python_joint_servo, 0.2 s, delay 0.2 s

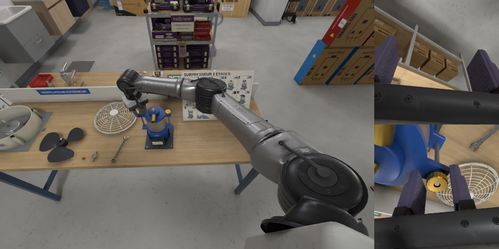R joints 70 44 -70 60 -105 88 -143, 641 -421 234, 0 0 -100, 39 92 0, 34. L joints 125 30 -109 76 -60 96 9, 580 193 589, 1 -2 -100, -56 -83 1, 94. Torso joints 461. Base. Head -62 52. Camera 195 -66 803, 29 -54 -79, -88 -47 0
right.servo_j([1.221, 0.760, -1.225, 1.046, -1.840, 1.529, -2.495])
right.gripper.move(0.034)
left.servo_j([2.187, 0.521, -1.908, 1.325, -1.051, 1.668, 0.157])
left.gripper.move(0.094)
torso.move(0.461)
base.move(0.000, 0.000, 0.000)
head.move(-1.086, 0.912)

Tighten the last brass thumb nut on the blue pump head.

right.servo_j([1.232, 0.758, -1.246, 1.039, -1.829, 1.527, -2.773])
right.gripper.move(0.000)
